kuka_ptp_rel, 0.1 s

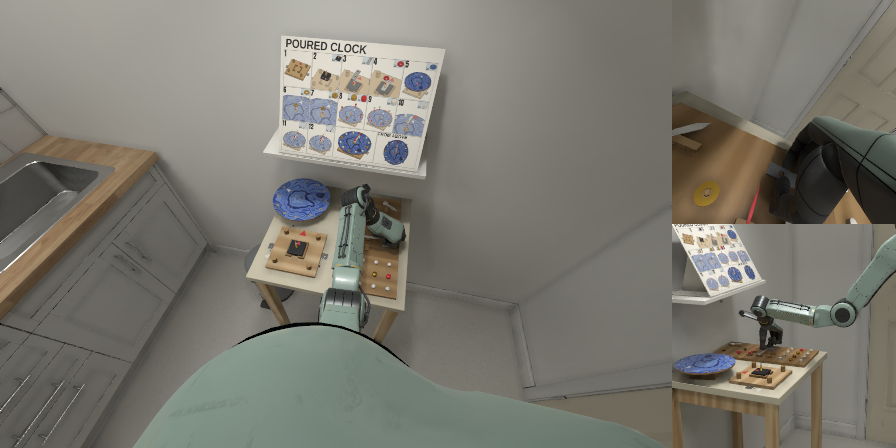R joints 24 29 69 -38 -97 100, 568 -366 9, 11 -8 -99, -60 -80 0, 5, tips 22 37 128, 24 72 130, 8 52 88, -13 49 79. Torso joints 710. Base. Head -17 53. Camera 101 -22 822, 58 -18 -80, -30 -96 0

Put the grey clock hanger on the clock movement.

PTP_REL {A1 0.02, A2 0.00, A3 0.17, A4 -0.01, A5 -0.12, A6 -0.12}
GRIP(0.0)
SET_thumb({thumb_x -0.5, thumb_y 1.4, thumb_z -0.2})
SET_index({index_x 0.0, index_y -1.5, index_z -0.7})
